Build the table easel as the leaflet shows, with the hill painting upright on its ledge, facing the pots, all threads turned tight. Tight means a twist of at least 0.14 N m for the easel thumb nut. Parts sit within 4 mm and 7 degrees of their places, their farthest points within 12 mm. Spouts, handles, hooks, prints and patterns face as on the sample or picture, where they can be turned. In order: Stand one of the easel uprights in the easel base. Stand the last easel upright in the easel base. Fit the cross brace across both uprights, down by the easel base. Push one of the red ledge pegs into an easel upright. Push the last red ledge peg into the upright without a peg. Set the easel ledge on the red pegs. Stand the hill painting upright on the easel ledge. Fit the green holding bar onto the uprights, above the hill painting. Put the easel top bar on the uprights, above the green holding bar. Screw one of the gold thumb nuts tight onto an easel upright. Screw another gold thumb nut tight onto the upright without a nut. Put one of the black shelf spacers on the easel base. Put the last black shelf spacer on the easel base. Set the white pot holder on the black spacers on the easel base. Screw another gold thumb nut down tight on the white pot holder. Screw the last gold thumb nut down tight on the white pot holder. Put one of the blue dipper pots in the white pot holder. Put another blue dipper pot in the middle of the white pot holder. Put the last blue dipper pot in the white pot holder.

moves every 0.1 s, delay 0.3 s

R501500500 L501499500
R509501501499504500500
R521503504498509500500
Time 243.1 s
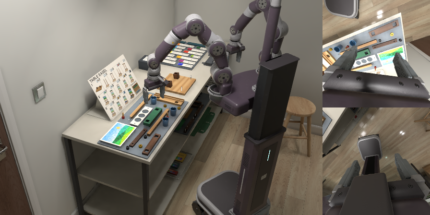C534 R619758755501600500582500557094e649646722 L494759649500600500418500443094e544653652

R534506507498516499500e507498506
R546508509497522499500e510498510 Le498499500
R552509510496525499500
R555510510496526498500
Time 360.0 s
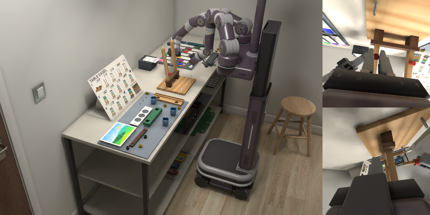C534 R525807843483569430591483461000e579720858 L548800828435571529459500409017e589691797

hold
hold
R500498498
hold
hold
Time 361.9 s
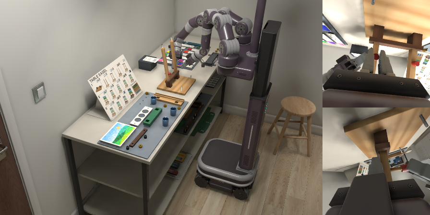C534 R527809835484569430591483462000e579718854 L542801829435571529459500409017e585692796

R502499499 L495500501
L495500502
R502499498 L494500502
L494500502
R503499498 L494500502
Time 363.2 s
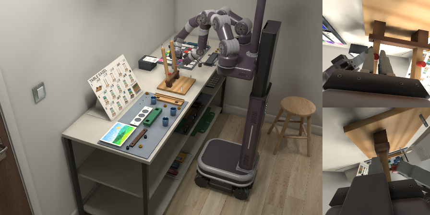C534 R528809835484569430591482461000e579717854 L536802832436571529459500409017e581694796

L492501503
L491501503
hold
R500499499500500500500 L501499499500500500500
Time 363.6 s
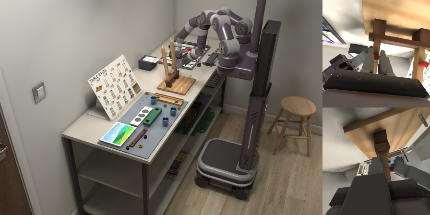C534 R528809835483570430591483461000e579717854 L535802832436571529459500409017e580694796

hold
L501499498501500501500
hold
hold
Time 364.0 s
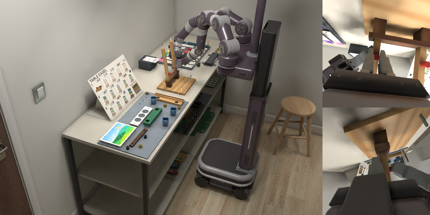C534 R527809836483570430590483461000e579717854 L534802833436571529459500409017e580694796

hold
R496498503 L500499499500499500513
R492495509 L502499498
R494489515 L510498494
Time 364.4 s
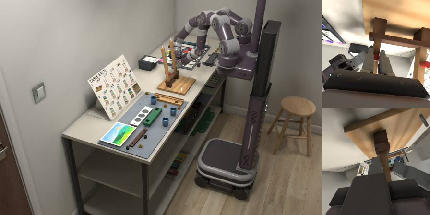C534 R527809836483570430590483461000e579717854 L534802832436571530459501409017e580694796

R501483520501501500540 L518497489500500500530
R513479521502505499500 L521497482499500498500
R524477518503508498500 L520500473498500496500
R533477517504512497500 L518503461497500492500
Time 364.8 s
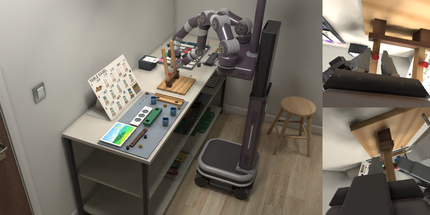C534 R525806841483570430590483461000e579717857 L537802831435571529459500409044e582693796

R540477517505514495500 L516507450495499489500
R544476517505515495500 L512509445494499488500
R545476517506515495500 L507509444494500487500
R546477517506515494500 L502509446494500486500
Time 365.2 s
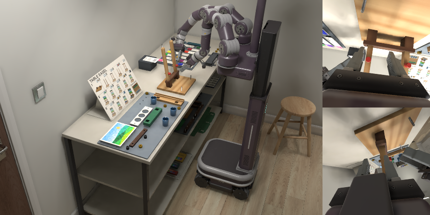C534 R536797849476573437583482447040e588698861 L545802818442577527459501409060e582689792

R546477517505515494500 L497508450494499487500
R546476517505515495500 L495506463496499491500
R546476518506515495500 L496504475497500494500
R546477518506515494500 L496503481497500495500
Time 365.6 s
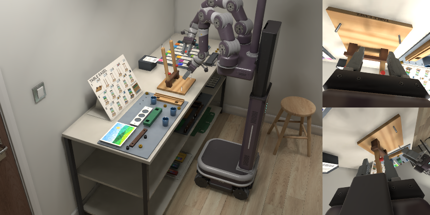C534 R554787857468580450568482429040e603680860 L547807795458589519460501409060e571685781

R547477518505516494500 L493503480497499494500
R547477518505515495500 L486505472496499492500
R546476517505515495500 L480506463495500489500
R544477516505515494500 L472507460494500487500
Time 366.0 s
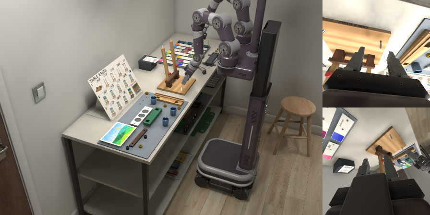C534 R573777865463586464548485414040e619666856 L545809784467593515460501408060e563685774

R541479515505514495500 L467507462494499487500
R527486510504509496500 L475505473495499491500
R513494504 L486502486497500496500
R507498502500501498500 L491500494498500498500
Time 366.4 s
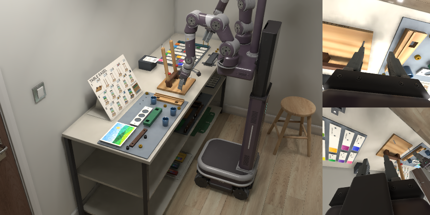C534 R592767873462590479527489404040e632656849 L535812770483598508460501408060e550686759

R506498502500501499500e500499499 L491500495499500498500e490501497
R505497501501501500500 L490500494499500498500
R504496501501502500500 L491500492499500498500
R505497500 L490500493499500498500
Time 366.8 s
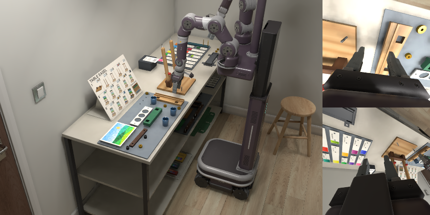C534 R598764876464592484521491403040e634654847 L529813764491599504461500408060e546687756

R505497501501501499500 L489499494500500497500
R505498501501501499500 L491500493499499498500
L491501491499500498500
R502499500 L492502491499500497500
